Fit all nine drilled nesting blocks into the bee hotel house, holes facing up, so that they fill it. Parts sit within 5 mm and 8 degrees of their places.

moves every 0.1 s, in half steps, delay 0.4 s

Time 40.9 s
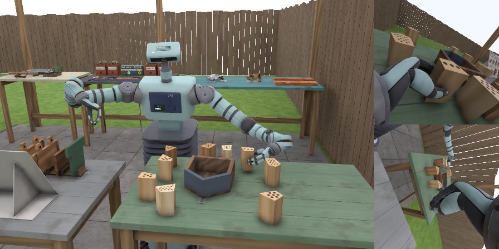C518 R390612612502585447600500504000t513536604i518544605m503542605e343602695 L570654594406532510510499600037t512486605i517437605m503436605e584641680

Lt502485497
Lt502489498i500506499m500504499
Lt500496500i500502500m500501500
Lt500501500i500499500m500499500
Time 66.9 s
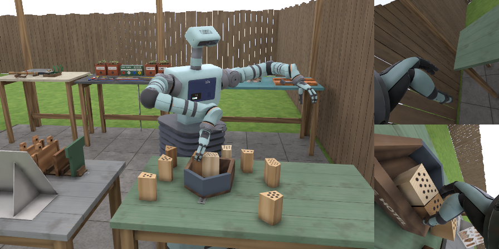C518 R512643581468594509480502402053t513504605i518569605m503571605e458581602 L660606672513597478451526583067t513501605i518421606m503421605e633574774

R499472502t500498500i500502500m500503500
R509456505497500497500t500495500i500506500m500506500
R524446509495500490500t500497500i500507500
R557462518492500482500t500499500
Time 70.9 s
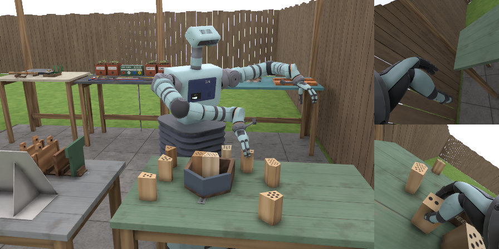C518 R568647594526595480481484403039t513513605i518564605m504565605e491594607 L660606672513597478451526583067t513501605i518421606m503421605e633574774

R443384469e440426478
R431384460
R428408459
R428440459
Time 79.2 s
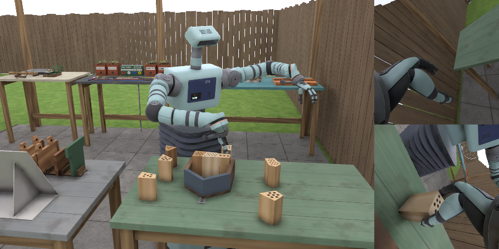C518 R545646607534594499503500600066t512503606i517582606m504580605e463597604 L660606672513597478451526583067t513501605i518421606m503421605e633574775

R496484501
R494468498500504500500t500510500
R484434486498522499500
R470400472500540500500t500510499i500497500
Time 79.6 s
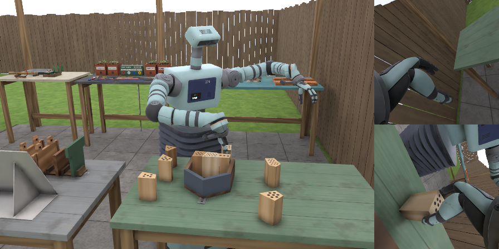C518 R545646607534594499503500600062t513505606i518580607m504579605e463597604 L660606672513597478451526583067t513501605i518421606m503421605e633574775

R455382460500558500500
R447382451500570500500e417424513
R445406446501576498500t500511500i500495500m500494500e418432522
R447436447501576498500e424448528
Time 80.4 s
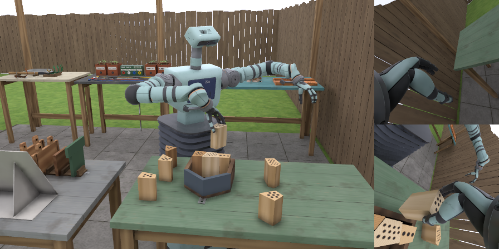C518 R532614592526594477564500577059t513506605i518578607m504579605e441577606 L660606672513597478451526583067t513501605i518421606m503421605e633574775

R449506446500572500500
R456510452500566500500
R469508468500546500500t499512499m500493499
R483504483497526501500
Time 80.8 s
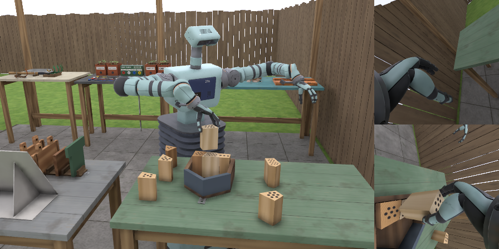C518 R521611581512594468594500535059t513506605i518577606m504579605e428569613 L660606672513597478451526583067t513501605i518421606m503421605e633575774

R492500493497512501500
hold
hold
hold
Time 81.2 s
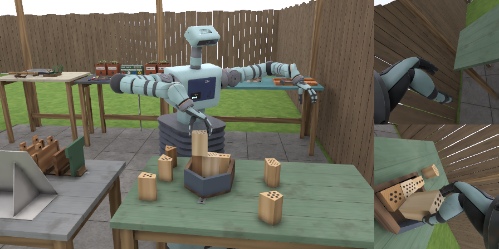C518 R511614570496594466599499487059t513506605i518577606m504578605e423567616 L660606672513597478451526583067t513501605i518421606m503421605e633575774

hold
hold
R501498504
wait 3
R498500499500502500500
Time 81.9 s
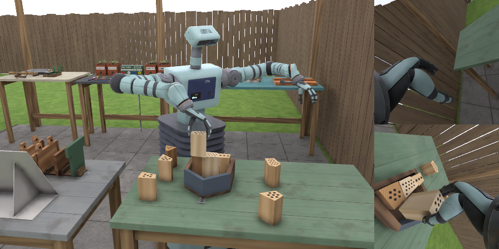C518 R511614569495594466599500483059t513506605i518577606m504578605e423566616 L660606672513597478451526583067t513501605i518421606m503421605e633575774

R497506497498504499500
R497518497
R496532499498502499500
R496542501
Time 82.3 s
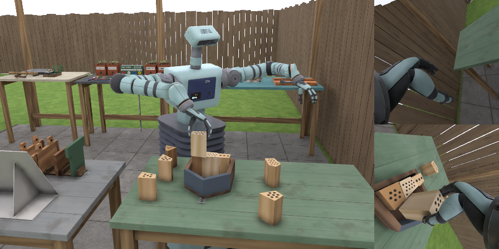C518 R511614569494594466599500483059t513506605i518577606m504578605e423567616 L660606672513597478451526583067t513501605i518421606m503421605e633575774

R497546503
R499546504
R499548504
R499550504
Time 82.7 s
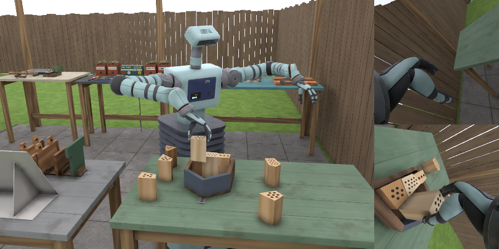C518 R510621568494593465598499481059t513506605i518577606m504578605e423568616 L660606672513597478451526583067t513501605i518421606m503421605e633575774

R497548503
R497544503
R497538503
R499524504
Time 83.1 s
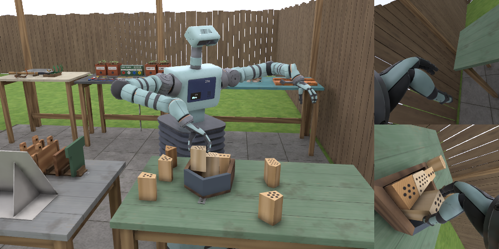C518 R510632569494593465598499481059t513506605i518577606m504578605e424573615 L660606672513597478451526583067t513501605i518421606m503421605e633575774

R499510502
R499502502
hold
hold
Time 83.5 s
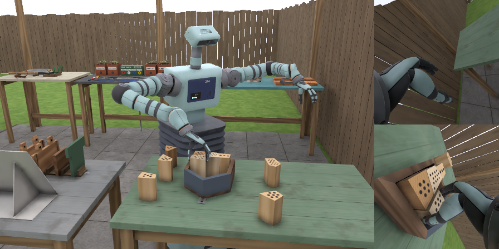C518 R510641569494593465598499481059t513506605i518577606m504578605e425578614 L660606672513597478451526583067t513501605i518421606m503421605e633575774

hold
Rt500506500i500498500m500497500
R497498501502500501500t500501500i500501500m500500501
Rt500499500m500501500
R499494502498500499500t500498500i500502500m500502500
R500482500498502499500t500498500i500502500
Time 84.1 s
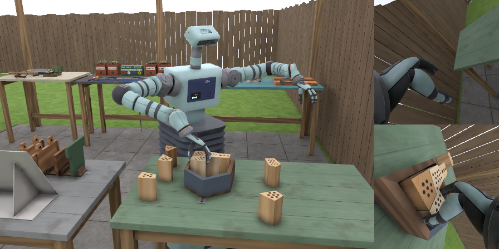C518 R510643569494593464598499481059t512506605i518577606m503578605e425579614 L660606672513597478451526583067t513501605i518421606m503421605e633575774

R502470501502506501500t500498500m500502500
R511452504509520499500i500499500
R524440504515536495500i500497500e526478486
R534456506522552491500t500497500
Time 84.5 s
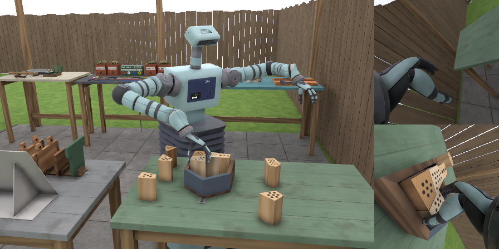C518 R510642569494593465598499481063t512504605i518579606m503580605e425579614 L660606672513597478451526583067t513501605i518421606m503421605e633575774

R540480506526564486500t500496500i500501500
R545492505526570482500i500503499
R542496507523572476500t501498500
R540496508520572473500t501499500i500502499
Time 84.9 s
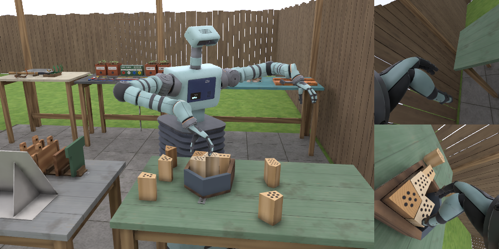C518 R514633570490596474592499461065t512502605i518578606m503582605e427575613 L659606672513597478451526583067t513501605i518421606m503421605e633575774

R540496508516570472500
R539498510513572471500t500499500
R538500512509572469500
R538504512503568467500e547514487
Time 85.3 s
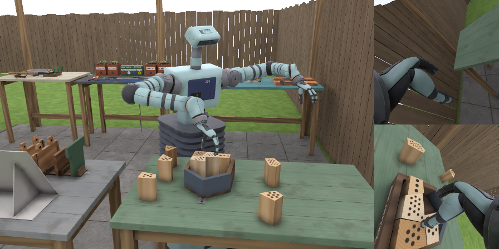C518 R523632571495600496565500424070t512498605i518580606m503582605e437577608 L660606672513597478451526583067t513501605i518421606m503421605e633575774

R536506511500562470500
R524504509499544478500
R511502506498524487500
R502500505
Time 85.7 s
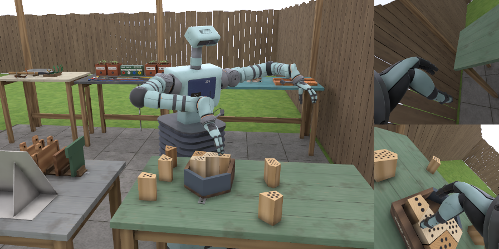C518 R534632574521598502509500400071t513497605i518581605m503582605e446580604 L660606672513597478451526583067t513501605i518421606m503421605e633575774

hold
R497498501500502500500
hold
hold
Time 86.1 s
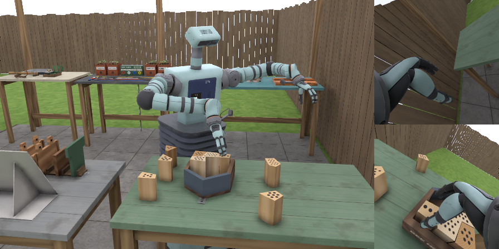C518 R539633575534594493481500402072t513497605i518581605m503582605e454583603 L660606672513597478451526583067t513501605i518421606m503421605e633575774

R498504499t500501500i500497500m500497500
R496514499t500507500i500491500m500491500
R496528501t500510500i500489500m500488500
R497538501t500510499i500495500m500495500
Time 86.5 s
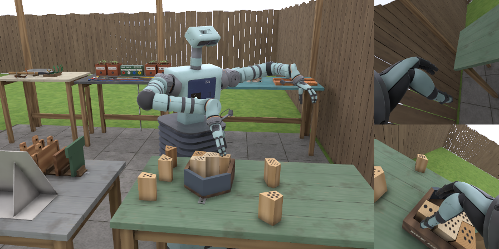C518 R539633575533594493480500402072t513497605i518581605m503582605e454583603 L660606672513597478451526583067t513501605i518421606m503421605e633575774

R497530501t500502499i500496500m500495500
R497520501t500503500
R497508501t500502500i500497500m500498500
R497500501t500508500i500494500m500497500
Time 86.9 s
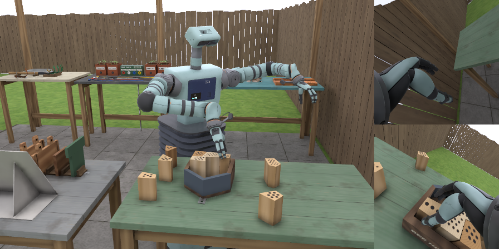C518 R539638575533594493480500402055t513505605i518572605m503572605e455585603 L660606672513597478451526583067t513501605i518421606m503421605e633575774

Rt500502500i500499500m500499500
Ri500501500
Rt500498500m500501500
hold
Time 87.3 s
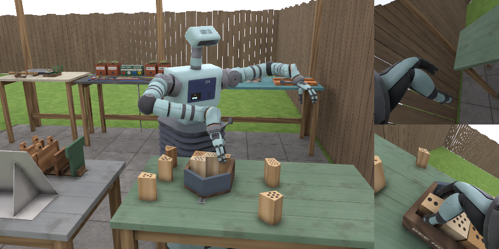C518 R539643575534594493480500402048t513509604i518569605m503570605e455588603 L660606672513597478451526583067t513501605i518421606m503421605e633575774

Rt500499500i500501500
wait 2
Rt500505500i500495500m500495500
hold
Rt500505500i500495500m500495500
Rt500501500i500495500m500499500
Rt500501500i500499500
Rt500507499i500496499m500498499
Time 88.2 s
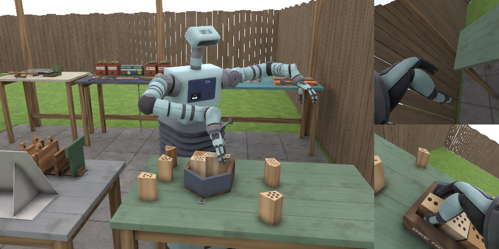C518 R539643575534594493480500402045t513511605i518568605m503568605e455588603 L660606672513597478451526583067t513501605i518421606m503421605e633575774

Rt501513498i500494499m500496499
Rt501515498i500492499m500495499
Ri500491499m500494499
hold
hold
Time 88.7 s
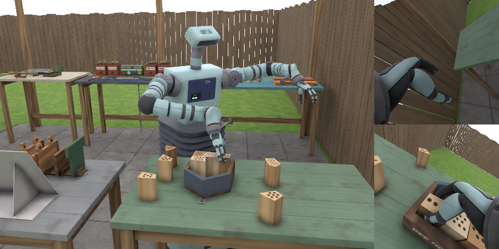C518 R539643575533594493480500402040t513512605i518564605m504566605e455588603 L660606672513597478451526583067t513501605i518421606m503421605e633575774

hold
R497496501
R499494502
hold
R501496504499498497500
R502498505
R501500504
hold
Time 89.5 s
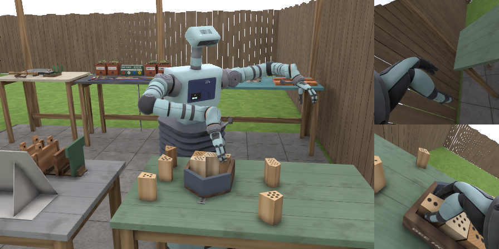C518 R539642575533594493480500402037t513514605i518563605m503565605e455588603 L660606672513597478451526583067t513501605i518421606m503421605e633575774

hold
hold
R499496502
R499496502501500498500
R499496504501500496500
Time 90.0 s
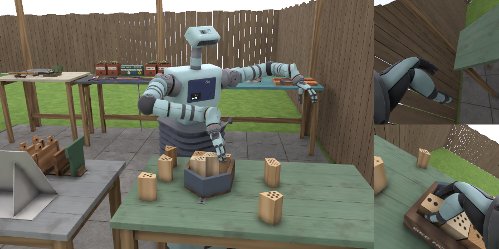C518 R539642575534594493481499402037t513514605i518563605m503565605e455588603 L660606672513597478451526583067t513501605i518421606m503421605e633575774

hold
R497498501501500498500
hold
hold
Rt501511498i500493499m500496499
